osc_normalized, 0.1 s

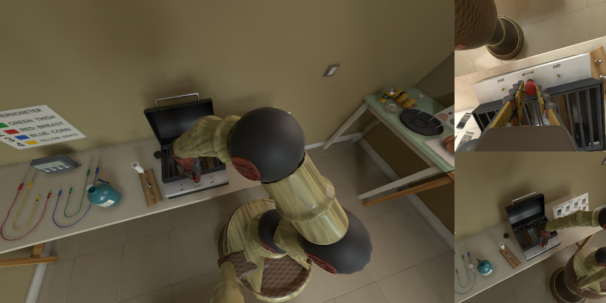R 396 237 192, 1 -1 -100, 27 96 -1, 28. Base. Camera 41 173 949, 51 -17 -85, -31 -95 0

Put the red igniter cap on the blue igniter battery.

[-0.006, 0.002, -0.012, 0.004, 0.013, 0.014, 1.00, 0.000, 0.000, 0.000]
